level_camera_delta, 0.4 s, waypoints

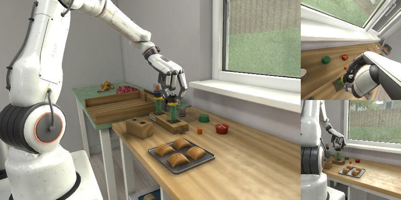R 82 219 898, 1 100 1, 82 0 -57, 33, tips 21 39 176, 34 94 178, 9 93 178, -14 61 80, -31 60 72. Base. Camera 1192, -2 25 97, 100 7 0

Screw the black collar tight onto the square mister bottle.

R500501501500564501485t506537487i497480494m499482493r500500500l501500500 B500500500
